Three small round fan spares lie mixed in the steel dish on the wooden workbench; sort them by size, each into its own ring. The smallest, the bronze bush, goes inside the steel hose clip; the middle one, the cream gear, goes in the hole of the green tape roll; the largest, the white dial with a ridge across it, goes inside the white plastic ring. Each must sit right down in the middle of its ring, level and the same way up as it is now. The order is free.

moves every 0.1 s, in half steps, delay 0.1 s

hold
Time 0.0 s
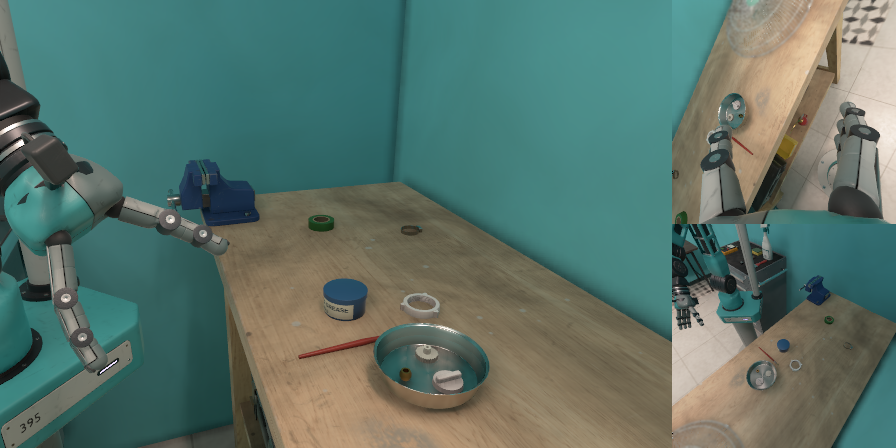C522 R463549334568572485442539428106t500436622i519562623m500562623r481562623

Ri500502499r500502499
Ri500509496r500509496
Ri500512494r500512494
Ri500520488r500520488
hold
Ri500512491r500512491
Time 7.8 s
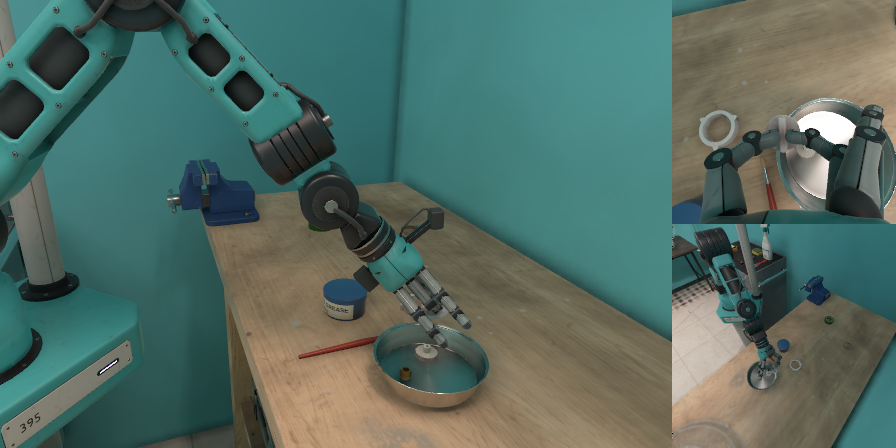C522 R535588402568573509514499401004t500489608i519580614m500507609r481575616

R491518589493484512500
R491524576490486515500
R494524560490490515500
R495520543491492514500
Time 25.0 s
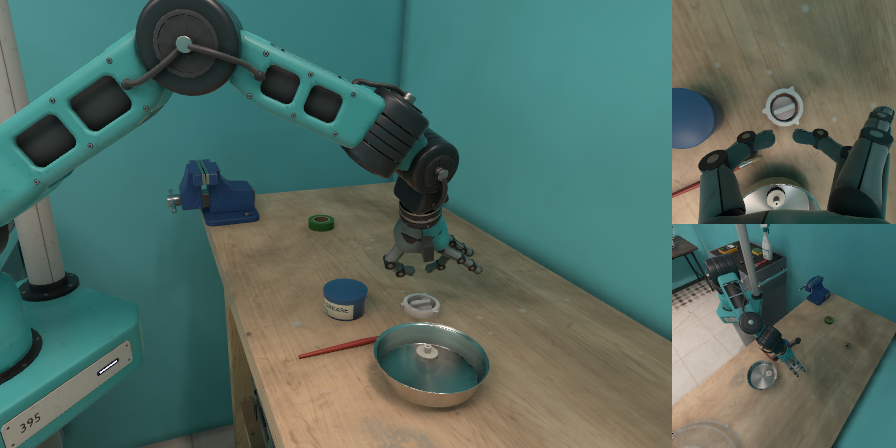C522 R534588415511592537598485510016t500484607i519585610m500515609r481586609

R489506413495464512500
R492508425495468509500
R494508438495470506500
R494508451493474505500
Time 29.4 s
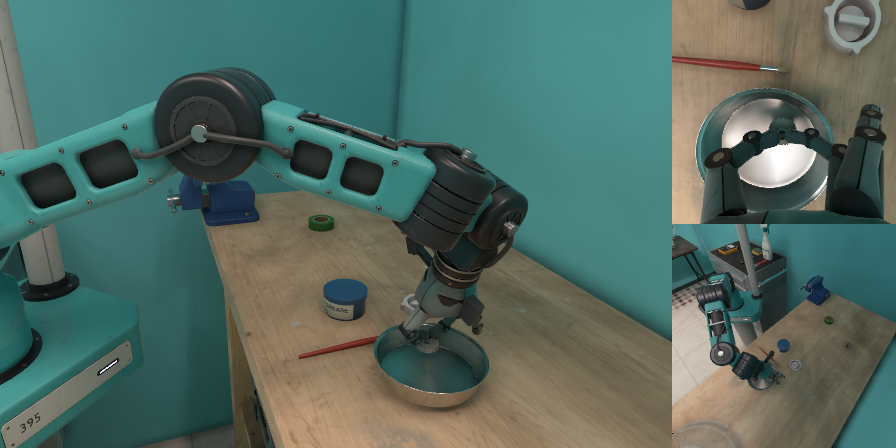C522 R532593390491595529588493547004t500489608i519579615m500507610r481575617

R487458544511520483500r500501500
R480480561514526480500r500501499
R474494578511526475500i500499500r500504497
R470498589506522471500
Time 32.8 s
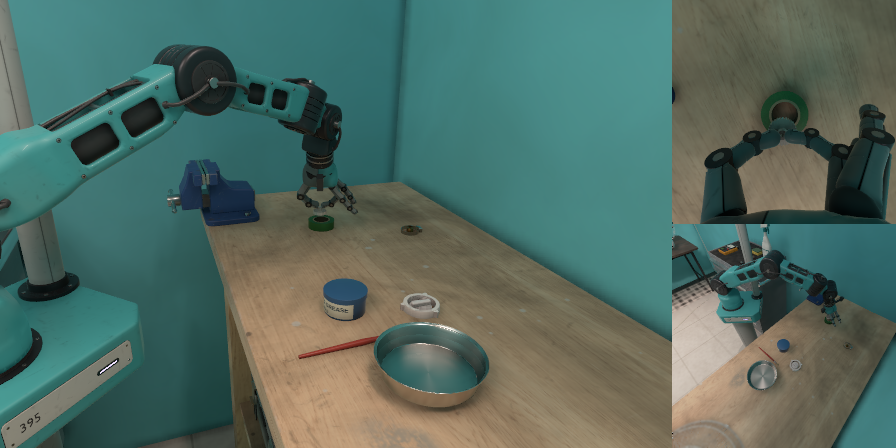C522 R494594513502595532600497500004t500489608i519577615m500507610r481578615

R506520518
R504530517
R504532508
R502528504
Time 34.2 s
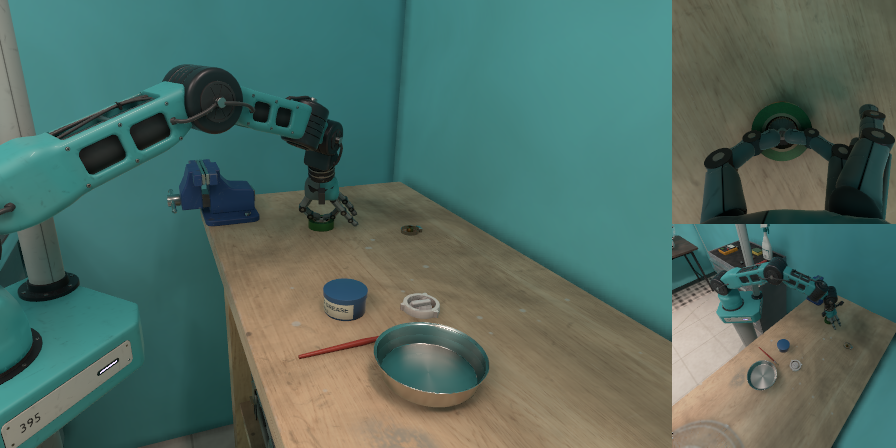C522 R495603516502595532600497500004t500488608i519577615m500507610r481578616

Rt500498500i500502499m500504500r500502499
Rt500496500i500505496m500506500r500505496
Rt500497500i500507495r500506495
Rt500499500i500507495r500504497
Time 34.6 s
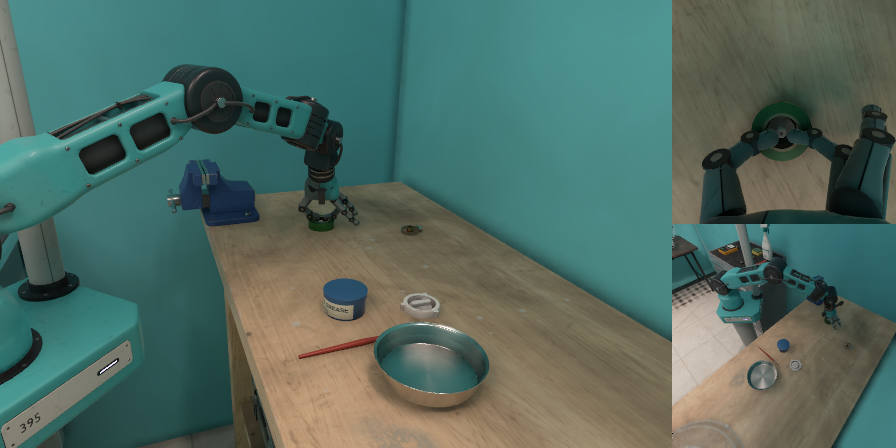C522 R495603516502595532600497500011t500486608i519581613m500512610r481580614

Ri500505496
Rr500503497
R500494500r500504497
R500484500
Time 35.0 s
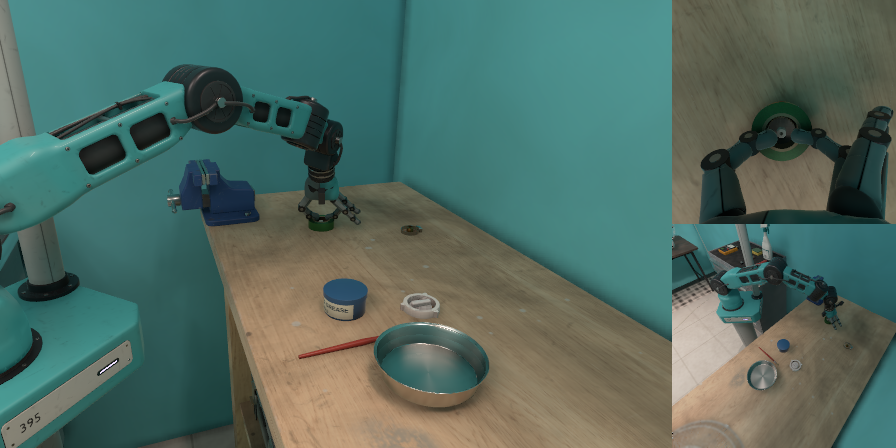C522 R494602516502595532600497500013t500486608i519583611m500513610r481584611

R500468500i500502498
R500454500i500502498
R500448500
R500454500i500502498
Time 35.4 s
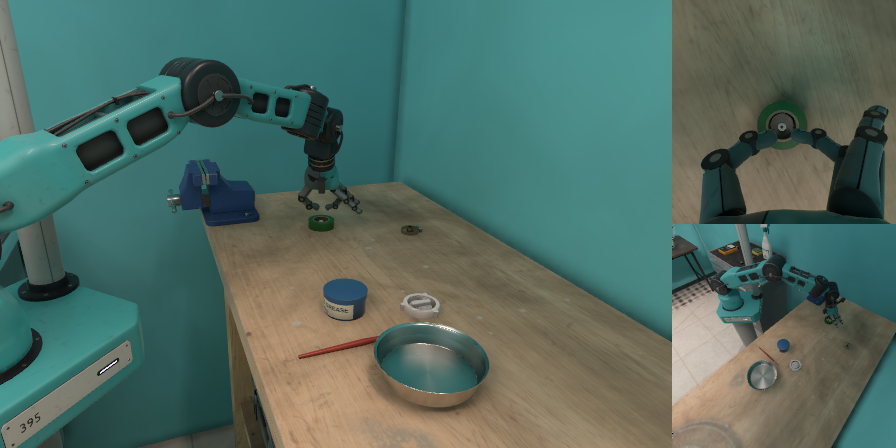C522 R494594516503595532600497500013t500486608i519582612m500513610r481586609

R500470500497500500500i500502498m500500499
R500486500i500502498
R500498500500500500500
R500500500
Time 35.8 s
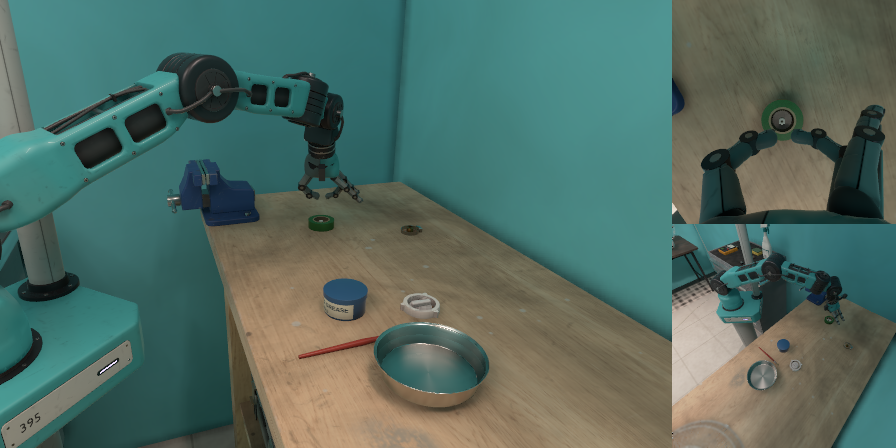C522 R494590516502595531600497500013t500486608i519580614m500513609r481586609

hold
R497490497503502500500t500496499i500504497m500503500
R492470491507506501500t500493500m500507500
R484454479513514500500t500490500m500510500
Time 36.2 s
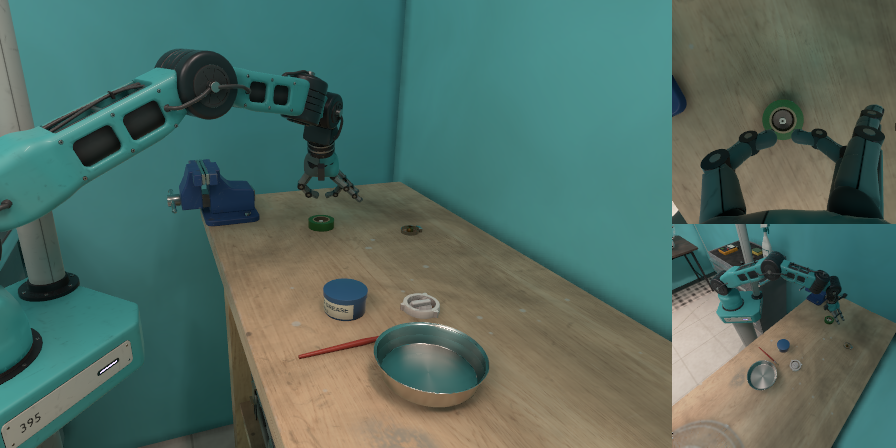C522 R494587515503594533600497498017t500484608i519582613m500515609r481586609

R473452467518520500500t500488500i500503497m500512500
R465456458523526501500t500487500i500503497m500512500
R463464454524528499500t500487504i500503497m500512504
R463470454524526496500t500487508i500502498m500512508
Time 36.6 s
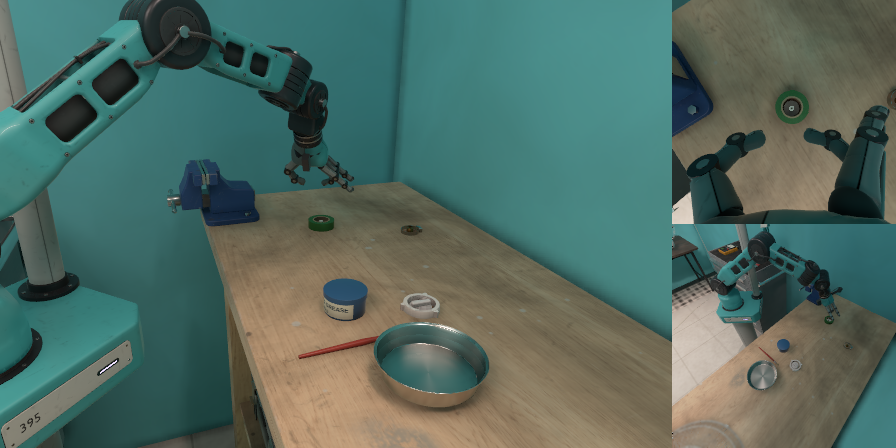C522 R487578507510588547598499481043t500471608i519583612m500528610r481586609

R462474455525524495500t500488511m500512511
R465478458524524494500t500488511m500509510
R470480462521520494500t500488508i500502498m500511507
R476486470517516496500t500488504i500504496m500511503
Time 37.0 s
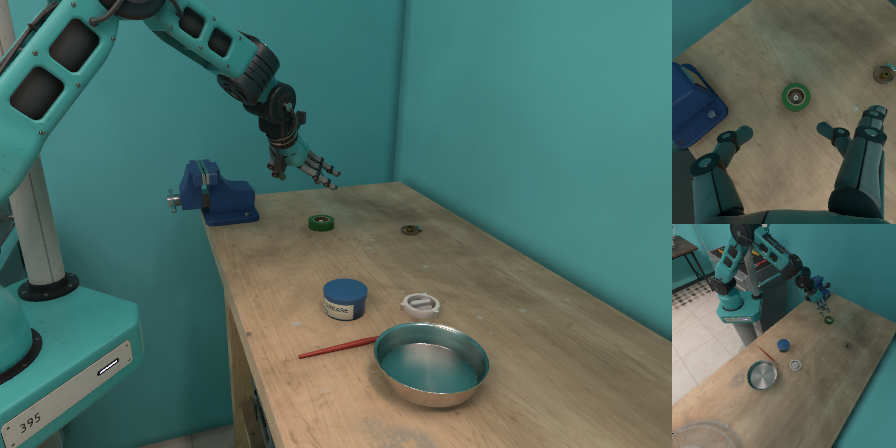C522 R480572499523578558593499464071t500457620i519581613m500543622r481586609

R482490477513512497500t500488501m500512501
R487494487508508496500t500487500m500512500
R494496492t500488500m500512500
Rt500493501m500509500
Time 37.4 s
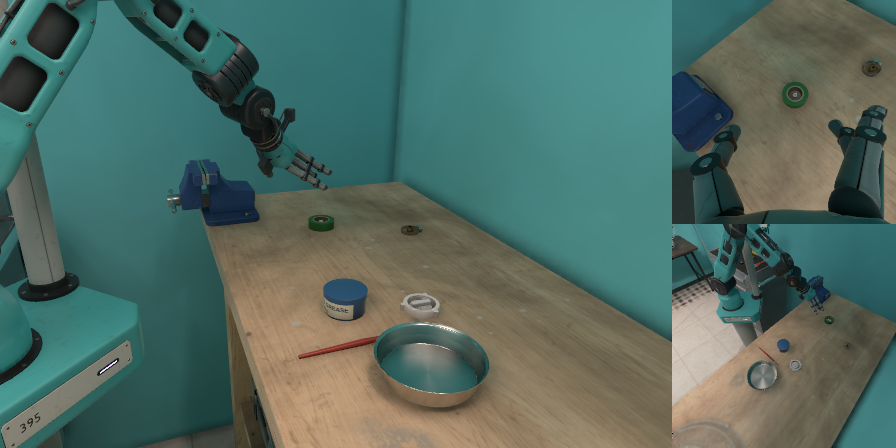C522 R477571495529573562591500458101t500442622i519582612m500557623r481586609

R500500500502500501500
Rt500497500
hold
hold
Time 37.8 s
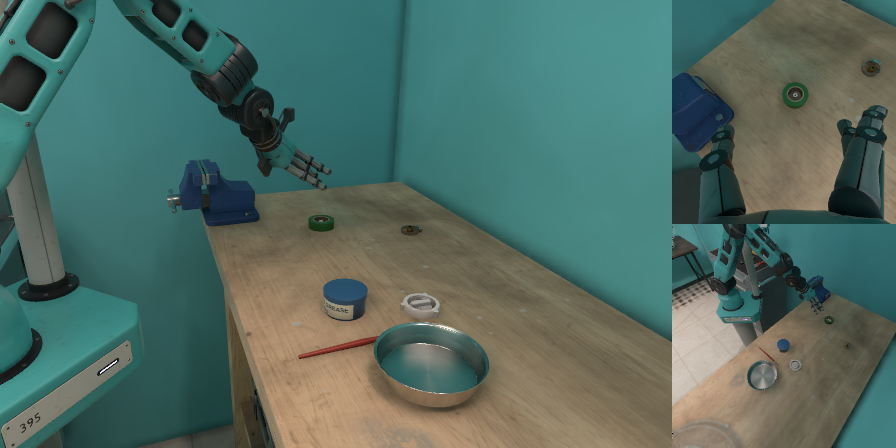C522 R477571495528573562591500458106t500437622i519582612m500563623r481586609

hold
hold
hold
hold
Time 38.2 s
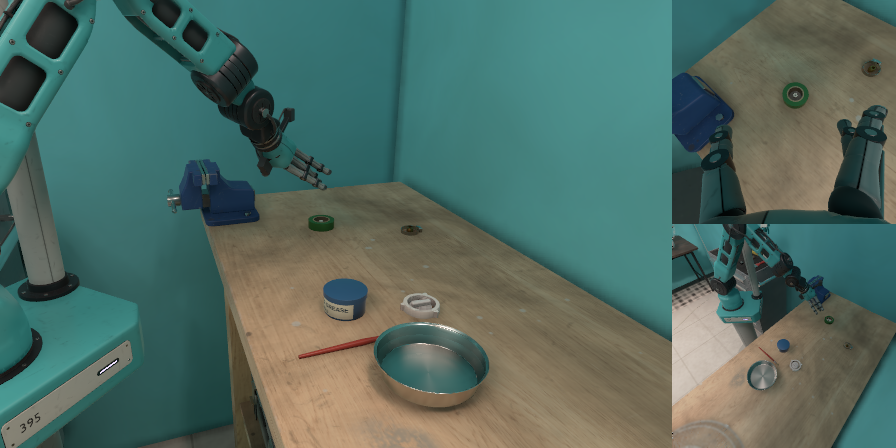C522 R477571495528573562591500458106t500436622i519582612m500562623r481586609

hold
hold
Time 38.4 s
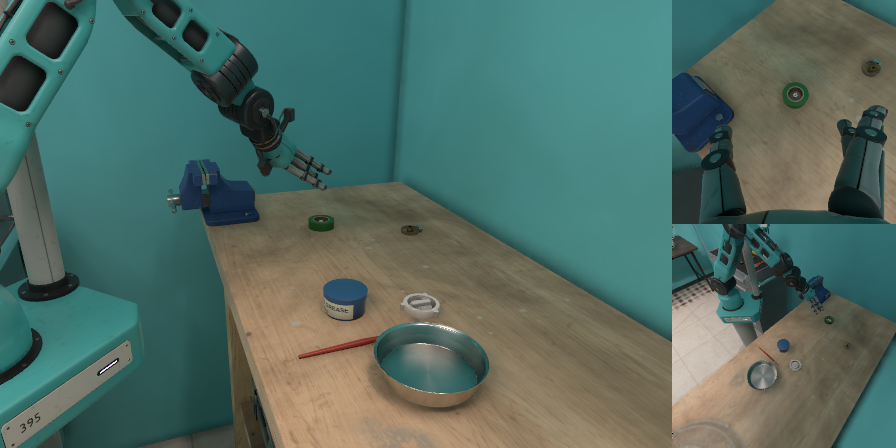C522 R477571495528573562591500458106t500436622i519582612m500562623r481586609

hold
hold
hold
hold
hold
hold
hold
hold
hold
hold
hold
hold
hold
hold
hold
hold
hold
hold
hold
hold
hold
hold
hold
hold
hold
hold
hold
hold
hold
hold
hold
Ri500502498
hold
hold
Ri500502498
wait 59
Ri500504497
hold
hold
Ri500503497
Ri500503497
Ri500503497
Ri500502498
hold
hold
Ri500502498
Ri500502498
hold
Ri500502498
hold
Ri500503497
hold
hold
hold
hold
hold
hold
hold
hold
hold
hold
hold
hold
hold
hold
hold
hold
hold
hold
hold
hold
hold
hold
hold
hold
hold
hold
hold
hold
hold
hold
hold
hold
hold
hold
hold
hold
hold
hold
hold
hold
hold
hold
hold
hold
hold
hold
done
